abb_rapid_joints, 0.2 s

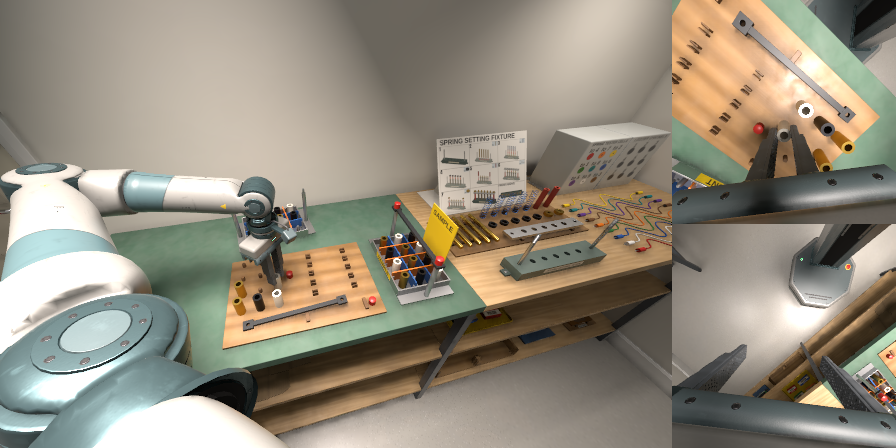R joints 123 56 -95 124 -62 98 -111, 444 -275 329, 0 0 -100, 0 100 0, 128. L joints 72 88 -83 134 -98 83 -34, 370 448 64, 0 0 -100, -99 -16 0, 23. Torso joints 727. Base. Head 37 39. Camera 123 52 603, 62 47 -63, 60 -80 0
T_ROB_R: MoveAbsJ [123.1,55.7,-95.0,123.7,-62.0,98.1,-110.7], vmax, fine, tool0;
T_ROB_R: g_MoveTo 128.0;
T_ROB_L: MoveAbsJ [72.5,88.2,-83.5,134.3,-98.3,82.7,-33.9], vmax, fine, tool0;
T_ROB_L: g_MoveTo 22.7;
Set_torso [726.9];
Set_base [0.0,0.0,0.0];
Set_head [36.9,38.9];

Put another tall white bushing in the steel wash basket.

T_ROB_L: MoveAbsJ [75.6,88.9,-79.8,134.5,-93.3,87.4,-34.9], vmax, fine, tool0;
T_ROB_L: g_MoveTo 12.8;
